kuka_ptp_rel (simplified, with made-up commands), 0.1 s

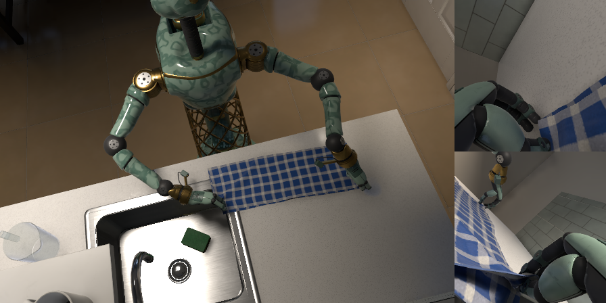R joints 78 44 75 87 23 -17 -126, 481 -42 931, 30 54 -79, 39 68 62, 0, tips 9 38 103, 18 40 104, 1 46 107. L joints 83 58 88 71 48 58 -135, 515 419 928, -2 28 -96, -93 -36 -9, 19, tips 13 -24 104, 18 -55 105, 3 -55 105. Torso joints 706. Camera 874 36 2182, -42 -1 -91, 21 97 -11

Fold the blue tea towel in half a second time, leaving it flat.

R: PTP_REL {A1 0.00, A2 -0.04, A3 -0.04, A4 -0.13, A5 0.00, A6 -0.10, A7 0.04}
R: GRIP(21.0)
R: SET_thumb({thumb_x 0.7, thumb_y -3.2, thumb_z 0.1})
R: SET_index({index_x -0.3, index_y 2.7, index_z -0.3})
R: SET_middle({middle_x 0.7, middle_y 1.4, middle_z -0.5})
L: PTP_REL {A1 -0.30, A2 -0.15, A3 -0.04, A4 -1.32, A5 -0.83, A6 -1.36, A7 1.14}
L: GRIP(18.3)
L: SET_index({index_x 0.1, index_y 1.0, index_z -0.1})
